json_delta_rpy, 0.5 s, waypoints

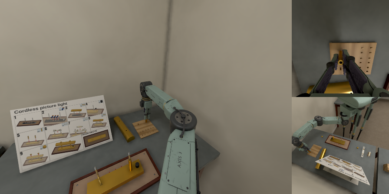R 877 53 64, 0 0 -100, -86 -51 0, 12. Base. Camera 248 7 518, 91 7 -41, 8 -100 0

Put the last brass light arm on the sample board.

{"arm": {"position": {"x": -6.2, "y": 2.1, "z": 36.1}, "grip": 0.05}}
